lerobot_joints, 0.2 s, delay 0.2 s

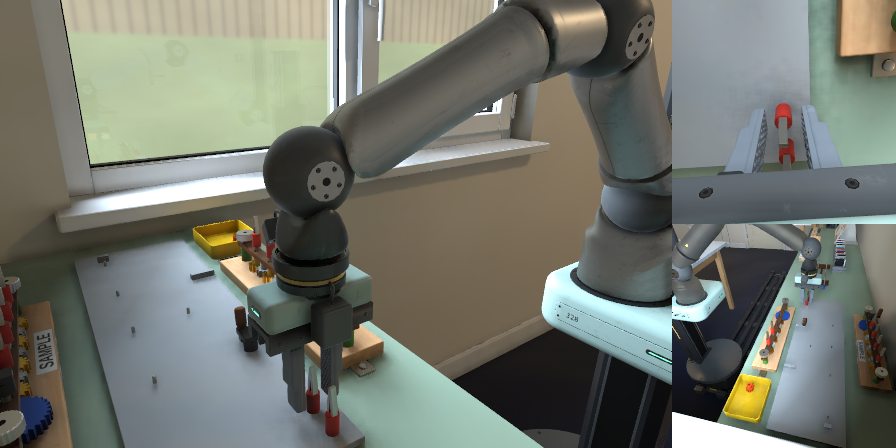R joints -10 45 -17 72 13 65 82, 672 1 833, 0 0 -100, -100 -1 0, 28. Torso joints 386. Camera 863 333 1143, -52 -79 -33, -84 55 0
{"j1.pos": -9.9, "j2.pos": 45.3, "j3.pos": -17.0, "j4.pos": 72.0, "j5.pos": 13.2, "j6.pos": 64.7, "j7.pos": 81.7, "grip.pos": 25, "t1.pos": 385.6}

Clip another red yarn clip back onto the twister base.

{"j1.pos": -9.8, "j2.pos": 45.9, "j3.pos": -16.8, "j4.pos": 72.8, "j5.pos": 13.4, "j6.pos": 63.2, "j7.pos": 81.4, "grip.pos": 25, "t1.pos": 385.7}
